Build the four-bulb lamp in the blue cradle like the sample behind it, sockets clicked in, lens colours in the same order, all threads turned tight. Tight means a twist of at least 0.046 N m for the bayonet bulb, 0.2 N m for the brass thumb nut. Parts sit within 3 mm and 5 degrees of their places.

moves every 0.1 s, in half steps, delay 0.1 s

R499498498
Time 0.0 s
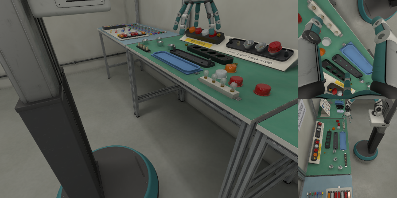C531 R545529433500600500461500592158t500410647i585472647m553573647r447573647l415472647e485387416

R499504498
R499516498e500518500
R499532498e499536498
R499544498e500546500
R499550498e506548501
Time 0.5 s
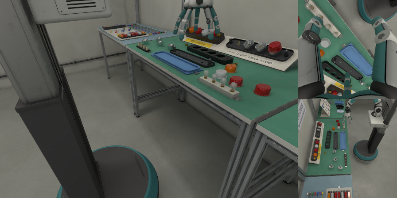C531 R545536433500600500461500592158t500410647i585472647m553573647r447573647l415472647e485393416

R498548497e506546501
R498542497e503542500
R499538498e500540500
R499532498e496538498
R499520498e490528497
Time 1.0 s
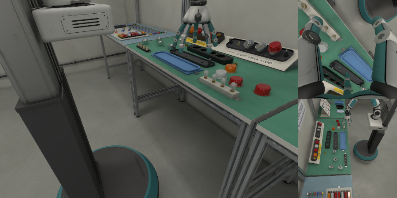C531 R545548433500600500461500592158t500410647i585472647m553573647r447573647l415472647e485405416

hold
hold
hold
hold
hold
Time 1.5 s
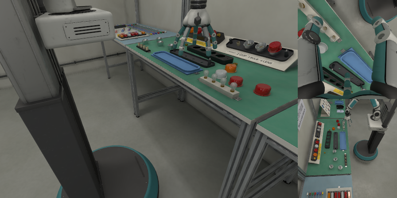C531 R545549433500600500461500592158t500410647i585472647m553573647r447573647l415472647e485407416

B501502500
B505509500
B511519500
B518530500
R499500506 B523539500
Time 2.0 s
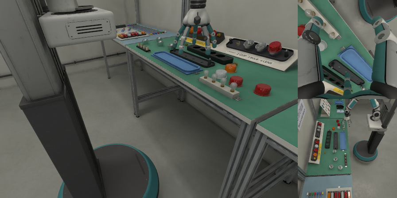C531 R546549441500600500461500592158t500410647i585472647m553573647r447573647l415472647e486407424

B527546500
B530550500
B532553501
B532554501
B531553500
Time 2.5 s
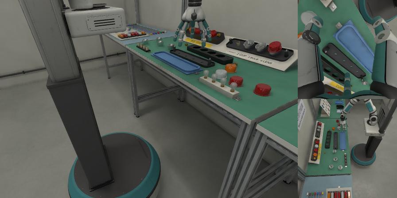C531 R551549474500600500461500592158t500410647i585472647m553573647r447573647l415472647e490407457

B529549500
B526543500
B521535500
B516526500
B510517500
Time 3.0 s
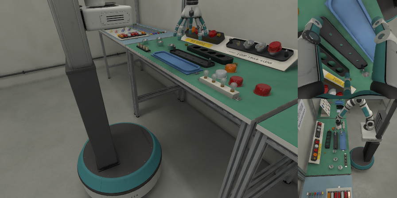C531 R554549499500600500461500592158t500410647i585472647m553573647r447573647l415472647e493407479

hold
hold
hold
hold
hold
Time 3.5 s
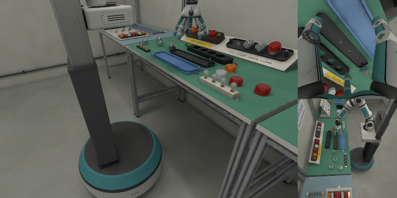C531 R554549501500600500461500592158t500410647i585472647m553573647r447573647l415472647e494407484

hold
hold
hold
hold
Ri505499498l495499498
Ri513496493l487496493
